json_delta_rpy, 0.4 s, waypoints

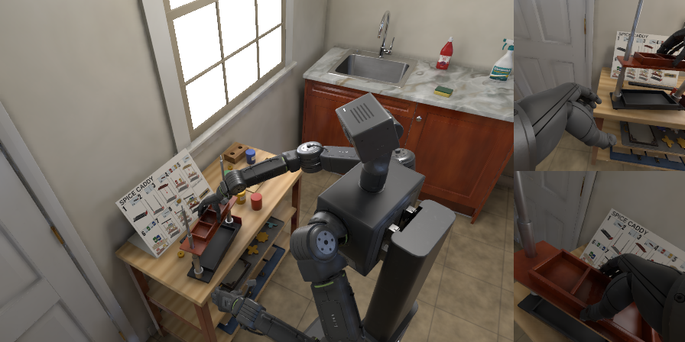R 575 201 212, -12 27 -95, 90 44 1, 66, tips 13 0 104, 18 78 106, 3 78 106, -11 77 102, -24 79 91. L 309 332 153, 45 -54 -71, -77 -64 0, 59, tips 12 -5 105, 18 -77 106, 3 -77 105, -10 -77 102, -22 -75 92. Base. Camera -238 673 1217, 57 -51 -64, -70 -72 -4

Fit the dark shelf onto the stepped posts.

{"right": {"position": {"x": -0.5, "y": -0.2, "z": -48.1}, "grip": 0.63, "thumb": {"thumb_x": 2.0, "thumb_y": 51.0, "thumb_z": -12.0}, "index": {"index_x": 0.0, "index_y": -28.0, "index_z": -2.0}, "middle": {"middle_x": 1.2, "middle_y": -13.8, "middle_z": -1.5}, "ring": {"ring_x": 0.8, "ring_y": -8.9, "ring_z": 0.0}, "little": {"little_x": -1.0, "little_y": -4.0, "little_z": 1.0}}, "left": {"position": {"x": -0.1, "y": -0.1, "z": 0.0}, "thumb": {"thumb_x": 0.1, "thumb_y": -0.1, "thumb_z": 0.0}, "index": {"index_x": 0.0, "index_y": 0.8, "index_z": -0.4}, "middle": {"middle_x": 0.1, "middle_y": 0.4, "middle_z": -0.2}, "ring": {"ring_x": 0.0, "ring_y": 0.2, "ring_z": -0.7}, "little": {"little_x": -0.8, "little_y": -2.7, "little_z": -0.4}}}
